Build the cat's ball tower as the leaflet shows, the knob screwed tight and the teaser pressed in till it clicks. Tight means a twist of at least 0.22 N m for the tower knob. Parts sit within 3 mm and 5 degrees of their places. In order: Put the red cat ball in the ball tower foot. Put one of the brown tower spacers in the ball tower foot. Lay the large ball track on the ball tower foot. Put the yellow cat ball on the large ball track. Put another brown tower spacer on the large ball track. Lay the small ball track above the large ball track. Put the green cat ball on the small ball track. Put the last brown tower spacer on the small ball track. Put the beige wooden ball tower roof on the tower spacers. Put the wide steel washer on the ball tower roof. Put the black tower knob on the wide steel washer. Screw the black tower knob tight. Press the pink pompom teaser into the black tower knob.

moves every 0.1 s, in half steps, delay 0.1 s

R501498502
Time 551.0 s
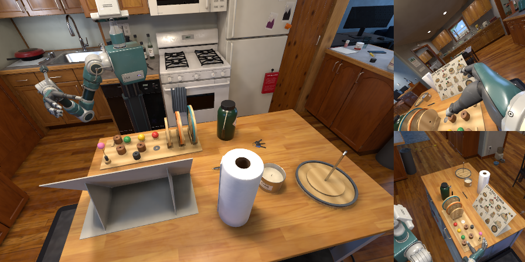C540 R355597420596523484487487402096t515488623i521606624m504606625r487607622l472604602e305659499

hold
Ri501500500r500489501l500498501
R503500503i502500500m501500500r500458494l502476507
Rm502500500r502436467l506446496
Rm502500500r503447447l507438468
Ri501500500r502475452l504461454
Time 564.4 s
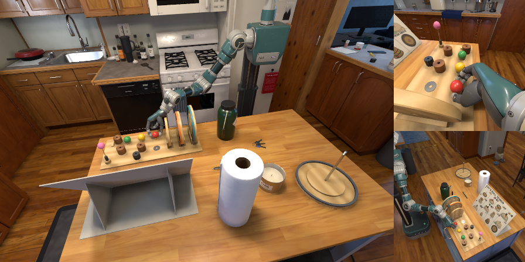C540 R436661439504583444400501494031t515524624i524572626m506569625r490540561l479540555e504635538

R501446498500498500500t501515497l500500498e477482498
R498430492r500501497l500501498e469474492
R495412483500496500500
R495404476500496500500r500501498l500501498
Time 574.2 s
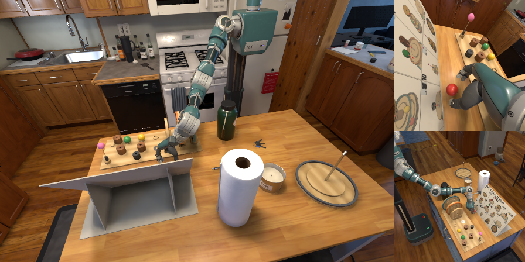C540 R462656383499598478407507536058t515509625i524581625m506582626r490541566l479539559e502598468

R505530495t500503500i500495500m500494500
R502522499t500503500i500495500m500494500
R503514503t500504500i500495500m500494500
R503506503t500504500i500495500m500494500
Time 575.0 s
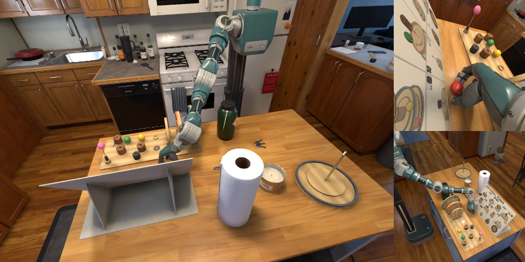C540 R462662381499598479407507536036t515517625i524570625m507567626r490541566l479539559e505594464

Rt500501500i500495500m500494500
Rt500504499i500499500m500498499
Rt500511498i499497499m500496498r500500499l500500499
Rt501517497i499496499m499495497r500500497l501500497
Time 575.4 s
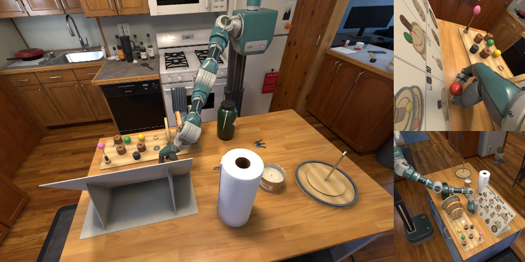C540 R462662382499598479407507536033t515518625i524567626m507565626r490541565l479539559e505594464

Rt501517497i499493498m499493497
Rt501517497i499492498m499491497r500500497
Ri499491498r500500497l501500498
Rl500500498
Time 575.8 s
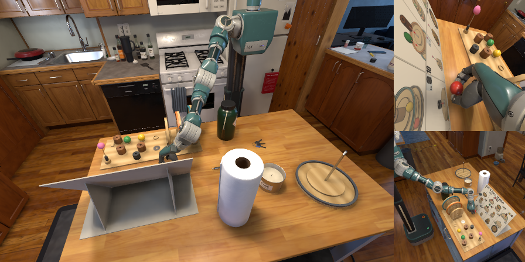C540 R462662381499598479407507536031t515520624i524567626m506565626r491540562l479539556e505594464

Rr500500497l500500498
Ri499492498r499500497l500500498
hold
R502494508r500501498l500501498
hold
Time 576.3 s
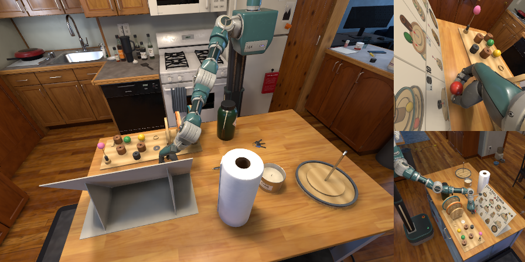C540 R462662381499598479407507536031t515520625i524567626m506564626r490540559l479539553e505594464

hold
Rr499501499l500501499
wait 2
R504482505r500501499l500501499
R506464507
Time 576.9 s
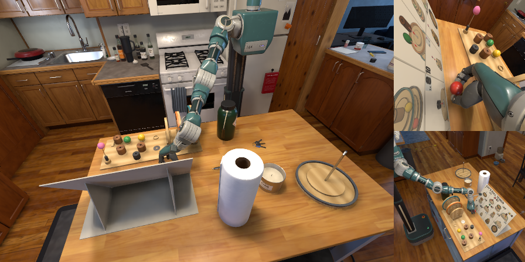C540 R462661382499598479407507536031t515520625i524567626m506564626r490542557l478541552e504595465

R514446506
R528436503
R548428499
R565426496
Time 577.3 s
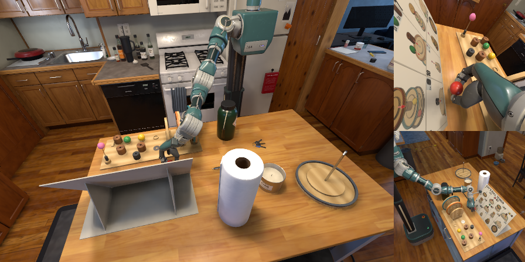C540 R464652382499598478407507536031t515520625i524567626m506564626r490542556l478542551e503598467

R581430494e520494488
R592436489e529488479
R599446483500498500500
R606456477500496500500
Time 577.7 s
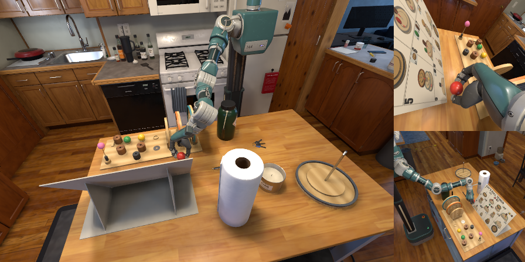C540 R482637380498598478407506536031t515520625i524567626m506564626r490542556l478542551e509598465

R609466474500494500500
R610474471498492499500
R613482472498490499500
R614488476496488499500
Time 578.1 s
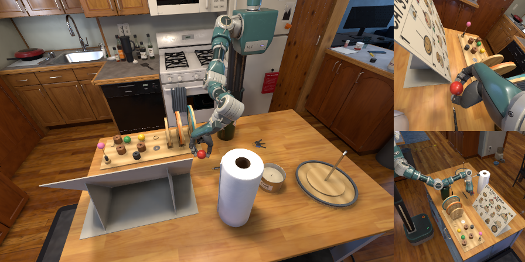C540 R501631374499597477406507532031t515520625i524567626m506564626r490542556l478542551e518595460

R615492480496484499500
R615494482496482499500
R617494486494480500500
R616494490494478500500
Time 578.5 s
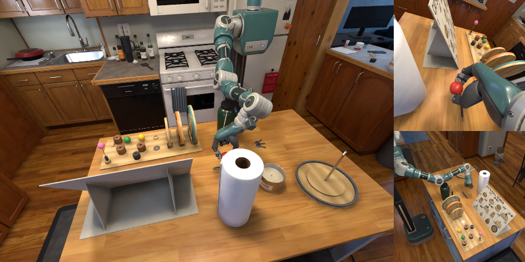C540 R524629369502597475403508522031t515520625i524567626m506564626r490542556l478542551e530593458

R617496494494476500500
R617496496492474500500e546496502
R618498500492472500500
R615498501491470498500
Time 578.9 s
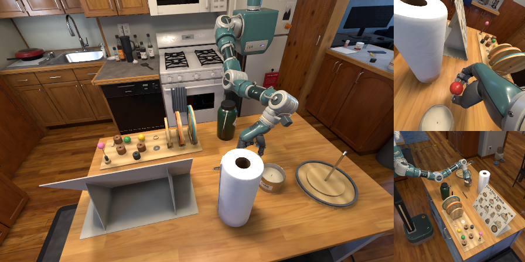C540 R549628367506596471400508505031t515520625i524567626m506564626r490542556l478542551e541593458

R616502505491466498500
R616504507490466501500t500516497m501492497
R617506511490464501500e534502509
R616508513489464499500e522500506
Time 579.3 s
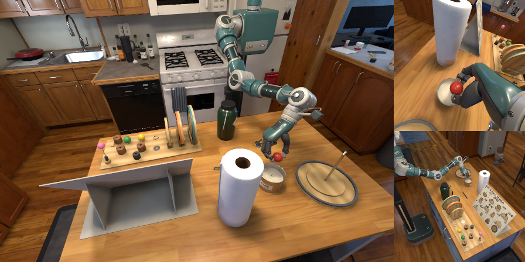C540 R572629367513594467402507482031t515520625i524567626m506564626r490542556l478542551e550595460

R611514519489464499500e511500503
R609520525489462499500e507502502
R601530534489462499500e504512507
R590542541489464499500e499518511
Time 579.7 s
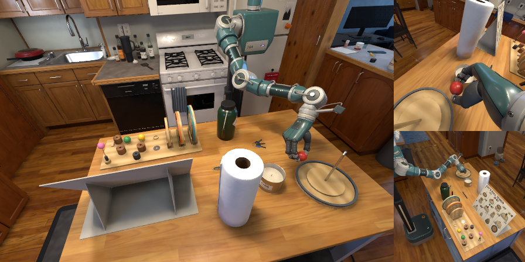C540 R596632370521591465410505457031t515520625i524566626m507564626r490542556l478542551e553595462

R575554545492466500500e496526516
R558560542492470500500e495530520
R536562533494478500500e496530522
R519560524496484499500
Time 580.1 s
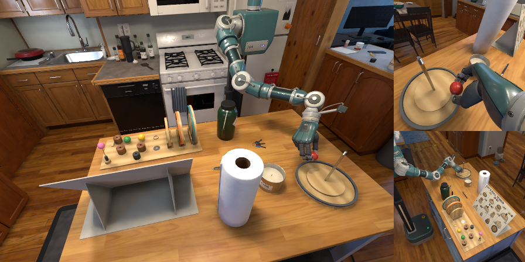C540 R612642378529589466423501437031t515520625i524566626m507564626r490542556l478542551e553600465

R508550514498490499500
R502540508
R501520504
hold
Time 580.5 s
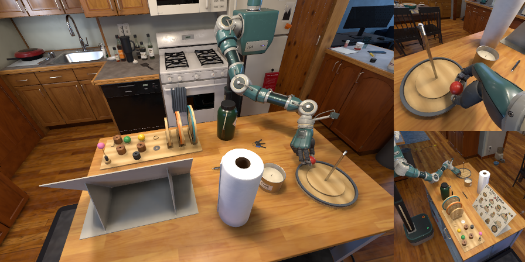C540 R614653381533588466428500431031t515520625i524566626m507564626r490542556l478542551e552605468

hold
Rt502517497m499492497r500501500
R501500502
hold
